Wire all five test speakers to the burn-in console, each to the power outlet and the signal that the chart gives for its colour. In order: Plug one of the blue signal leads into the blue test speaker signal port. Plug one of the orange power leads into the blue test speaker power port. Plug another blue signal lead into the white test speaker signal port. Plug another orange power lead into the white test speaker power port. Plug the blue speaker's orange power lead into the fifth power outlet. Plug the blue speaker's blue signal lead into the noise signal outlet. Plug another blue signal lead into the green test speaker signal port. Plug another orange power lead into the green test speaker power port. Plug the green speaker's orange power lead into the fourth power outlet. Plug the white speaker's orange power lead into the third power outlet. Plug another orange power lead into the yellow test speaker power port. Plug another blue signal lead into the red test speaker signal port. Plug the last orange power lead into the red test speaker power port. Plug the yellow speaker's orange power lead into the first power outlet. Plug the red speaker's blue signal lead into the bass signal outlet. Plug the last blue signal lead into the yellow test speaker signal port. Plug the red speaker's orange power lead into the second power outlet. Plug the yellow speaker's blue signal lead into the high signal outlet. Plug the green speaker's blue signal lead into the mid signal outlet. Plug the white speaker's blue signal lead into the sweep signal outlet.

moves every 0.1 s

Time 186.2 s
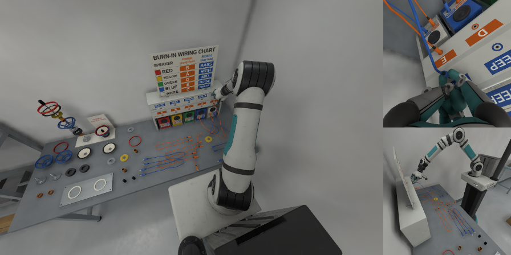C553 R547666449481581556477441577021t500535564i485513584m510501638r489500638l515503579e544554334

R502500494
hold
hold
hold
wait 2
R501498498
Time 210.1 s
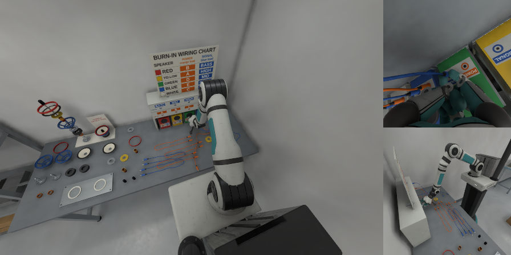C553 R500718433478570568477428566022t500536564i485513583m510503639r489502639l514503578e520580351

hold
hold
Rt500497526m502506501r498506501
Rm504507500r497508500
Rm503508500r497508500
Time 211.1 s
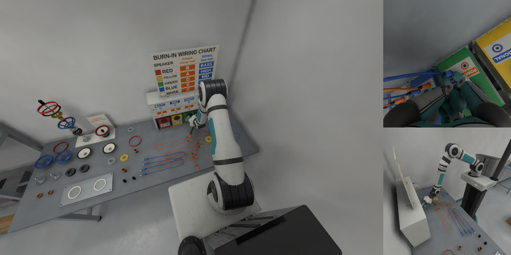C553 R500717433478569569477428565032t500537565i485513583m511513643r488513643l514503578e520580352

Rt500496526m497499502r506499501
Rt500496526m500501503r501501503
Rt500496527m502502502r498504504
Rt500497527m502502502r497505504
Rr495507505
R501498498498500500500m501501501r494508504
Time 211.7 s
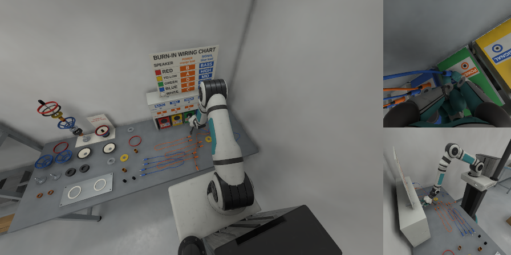C553 R500717433478569569477428565031t500536564i485513583m511514646r490514647l514503578e520580352

R502497495496501500500m501501500r494508504
R504497492t500497527r494507502
R505499488r497503499
R505501487r502497497
R504502487t500496527r505495497
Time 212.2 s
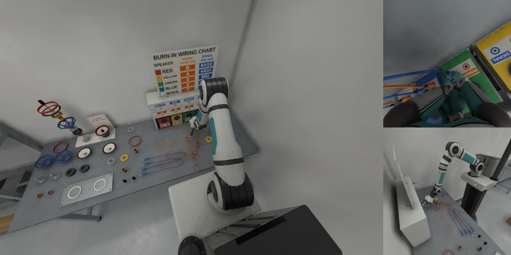C553 R502717428479572566477430568038t500537565i485513583m511515646r484520648l514503578e521577350

R504503489499500500500m499500500r505495498
R504504491t500497527
R502503496
R500502500
R499500504
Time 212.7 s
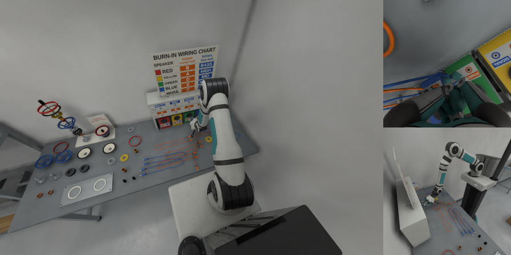C553 R503719425479572566477431569033t500536564i485513583m511515646r489515646l514503578e521578351

R499499505
R499499503t500497527
Rr501501501
Rt500496527m500502502r501502502
Rr501504503
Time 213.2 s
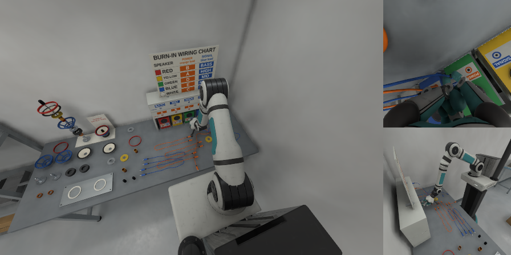C553 R502719427479572566477431569031t500536564i485513583m511514646r489513646l514503578e521578351

Rm494494499r507495499
Rt500498528m492491496r509492496
R500499501m491491496r510492495
Rm494496497r507497497
Rm494500498r506500499
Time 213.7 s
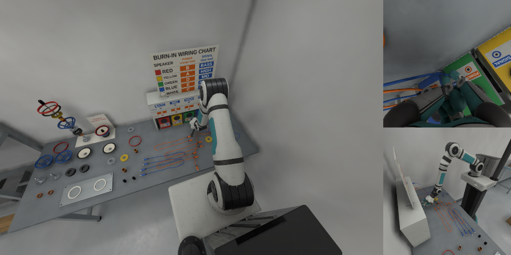C553 R502719427479572566477431569025t500537565i485513583m509509646r491508646l514503578e521578351

Rr506501499
hold
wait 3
R500498502
R499496504
R498495507
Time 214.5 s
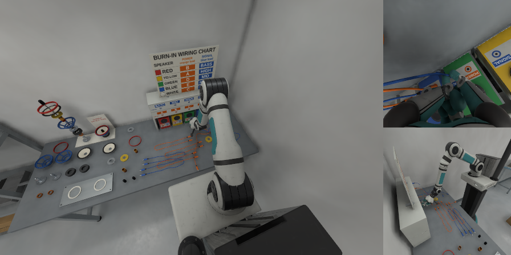C553 R502719427479573566477431569024t500536564i485513583m509507645r491507645l514503578e521578351

R497495509
R497494511
R497494512m495505501r505506501
R497495512r505508503
R497496510m496509503r504510503
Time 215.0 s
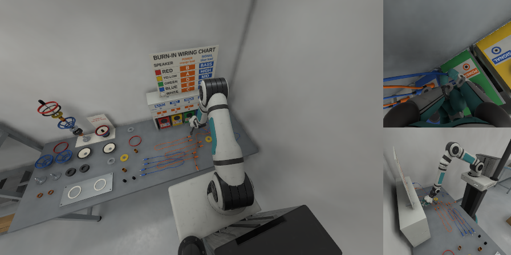C553 R501718431479573565477432569020t500536564i485513583m509502643r491501643l514503578e521578351

R497495509t500497527
R497495509m497511504r503512504
R498496509
R498497509502500501500
hold
hold
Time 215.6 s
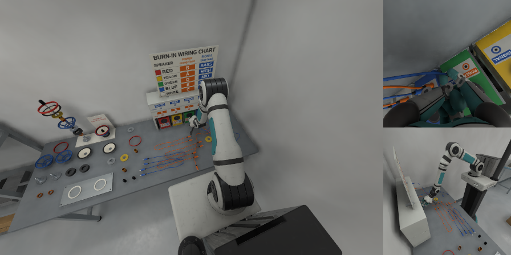C553 R501717431479573565478432569020t500536564i485513583m509500642r491500642l514503578e520578352

R499498506
R499498503
R500499500
R501500498
R502500496
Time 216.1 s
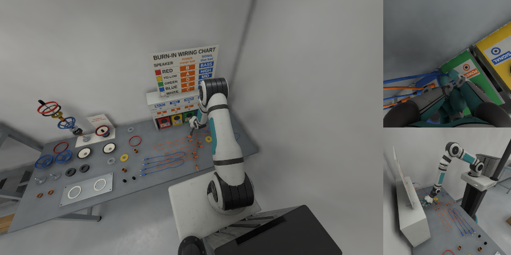C553 R501718429479572566478431569022t500536564i485513583m509505644r490505644l514503578e521578351

R502499496t500498527m497506502r504507502
Rm496502500r505503500
Rm495499498r506500498
Rt500496526
hold
Rm505507500r495507500
R501499499t500496527
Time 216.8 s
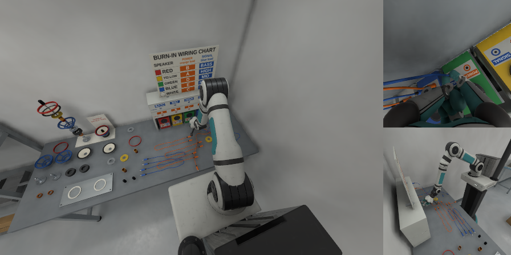C553 R502718428479572566478431569025t500536564i485513583m509509646r490509646l514503578e521578351

Rt500497527
Rm504507499r496507500
Rm505508500r496508500
Rm504508501r497508501
Rt500497527m502505502
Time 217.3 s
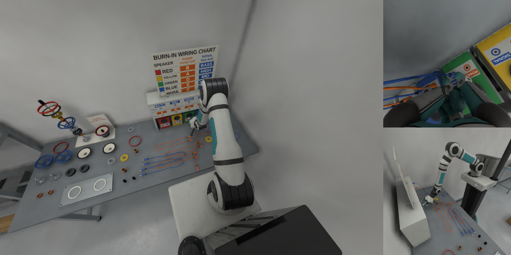C553 R502718428479572566478431568043t500536564i485513583m517521645r483520646l514503578e521578351

hold
Rr500501500
Rt500496527
hold
Rt500497527
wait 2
R501498498
R501496496t500497527
R503492492
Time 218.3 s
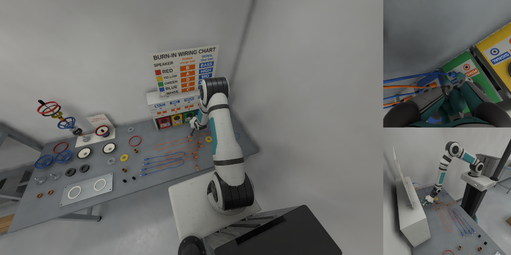C553 R502717427479572566478431568046t500537564i485513583m517523647r483523646l514503578e521577350

R504489488
R505484483500501500500t500496527
R505481478500503500500
R502483476501508501500
R499489476501512501500t500498528
